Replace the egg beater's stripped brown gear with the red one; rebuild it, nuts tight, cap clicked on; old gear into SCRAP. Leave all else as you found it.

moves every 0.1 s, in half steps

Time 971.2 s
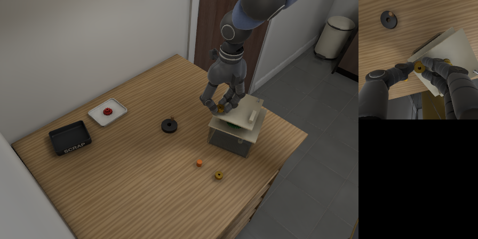C548 R531646395500600501587500549015t500480676i515517678m485518677e627514428

R504498493500402500500e503486489
R504498493500402500500e502486487
R504498493500402500500e502486487
R506498495500404500500e503486489
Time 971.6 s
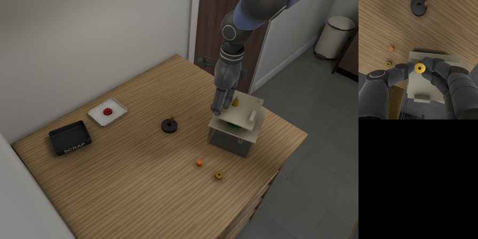C548 R531646394500600500531500595015t500481676i515517678m485519678e627510425

R506498495500402500500e502486487
R506498495500404500500e502486487
R506498497500430500500
R504498496500468500500
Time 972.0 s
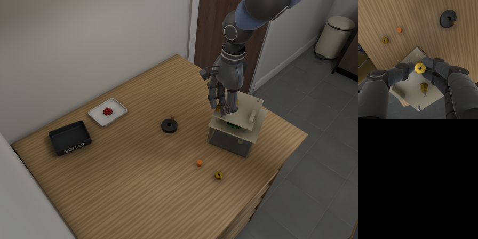C548 R532646394499600500466500594015t500481676i515517678m485519678e628507421

hold
hold
R500498497500500500500
hold
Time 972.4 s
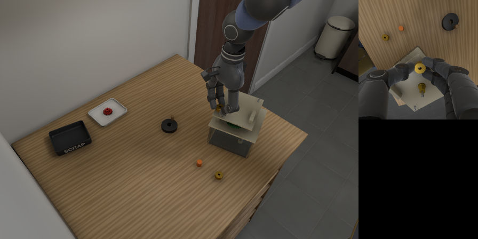C548 R532646394499600500462500593015t500482676i515517678m485519678e628506421

hold
hold
R503498497500506500500t500507497i500495498m500495498e501512513
R503498497500510500500t500503499i500498499m500498499e502522523
R503498497500516500500t500499500i500501500m500501500e502532531
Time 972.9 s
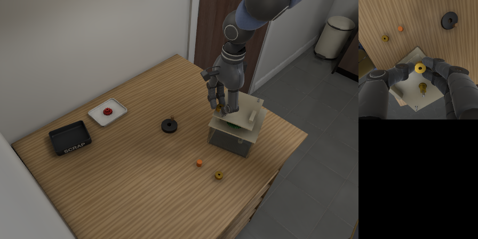C548 R532646394499600500466500594015t500481676i515518678m485520678e628508423

R502498496500526500500t500498500i500502500m500502500
R502496496500554500500t500497500i500503500m500503500
R500494497500582500500t500496500i500504500m500504500
R497494497499594499500t500494500i500506499m500505500
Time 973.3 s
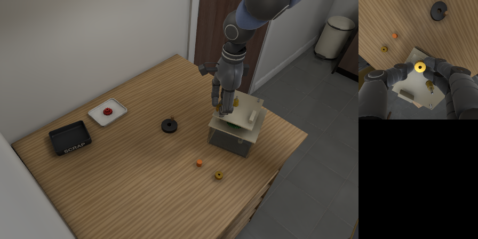C548 R532646394499600500505500600022t500478676i515522679m485523678e628513428

R497494497499598499500i500506499m500503500e495518515
R497494497500598500500i500503500m500501500
R499494499500596500500
R499498499500596500500t500499500e497522517
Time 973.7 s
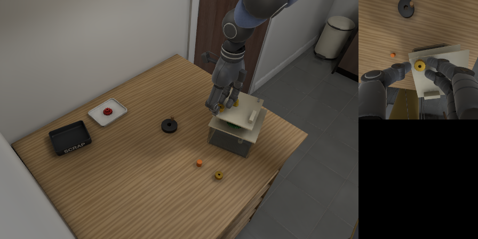C548 R532645394500600500571500571030t500474676i515526678m485526678e628517431

R500498500500598500500i500499500
R499498499500596500500e497520514
R500498500500598500500
R500496500500598500500e498520516
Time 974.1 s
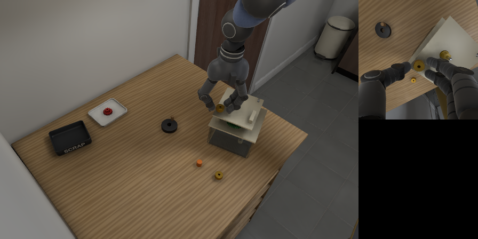C548 R531645395500600500600500504030t500473676i515526678m485526678e628521434

R500496500500596500500
R500498500500596500500e498520516
R503500500500598500500
R501496499500594500500e502518514
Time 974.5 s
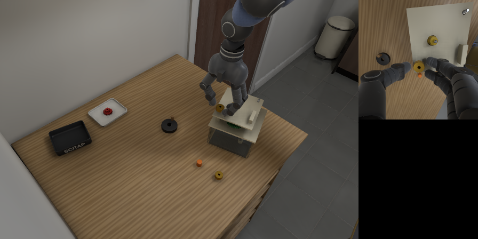C548 R532645395500600500576500435030t500473676i515526678m485526678e627525437

R503498497500590500500e503508506
R503498497500592500500e501502501
R503498497500592500500
R503496497500592500500e501516513
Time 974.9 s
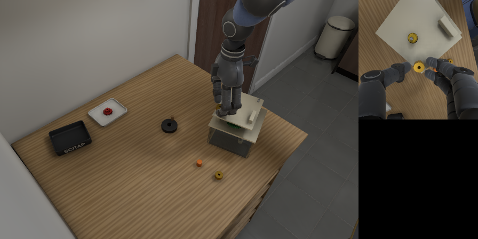C548 R532645395500600500517500401030t500473676i515526678m485526678e628526438

R503498497497592500500
R502498496499592501500e504518513
R503498497500594500500
R503496494500592500500e500518511
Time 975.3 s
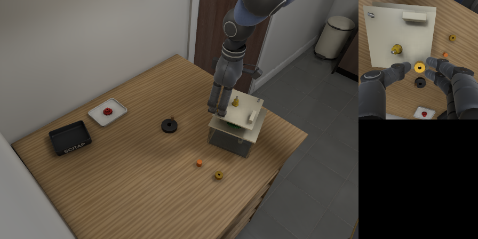C548 R533645395500600500449500414030t500473676i515526678m485526678e628529440

R502498493500592500500
R502500496500594500500e500518511
R502500496499594501500
R500500494499592501500e500518511
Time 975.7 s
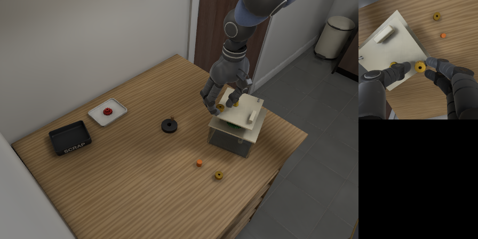C548 R533646395500600500405500469030t500473676i515526678m485526678e628533443

R500502494499592499500
R499502493499594499500e495518510
R500502494500572500500
R502498496500534500500
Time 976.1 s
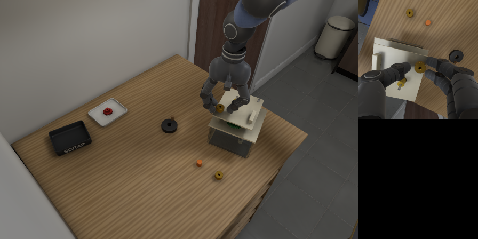C548 R533646394500600500405500532030t500473676i515526678m485526678e627536444

hold
hold
hold
R499498499501496501500t500504500i500495500m500495500e503494497
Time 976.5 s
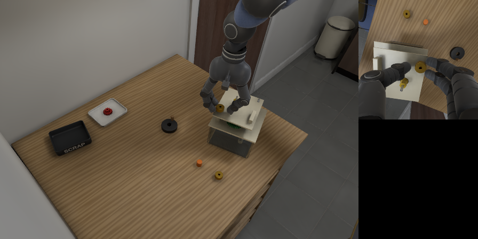C548 R533646394500600499406500535030t500473676i515526678m485525678e627536444

Re503484492
R499498496500494500500t500504500i500495500e503480489
R500496497500490500500t500504500i500495500m500495500e505482490
R500496497500484500500t500504500i500495500m500495500e503490494
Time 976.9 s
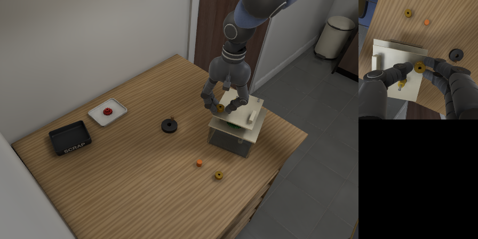C548 R533646394500600500405500530021t500478676i515520678m485521678e628531442

R500498497500476500500t500504500i500495500m500501500
R501498499500448500500t500504501i500500499
R501498499500420500500t500501499i500498499m500497499e503490494
R501498499501410501500t500504498i500495498m500493498
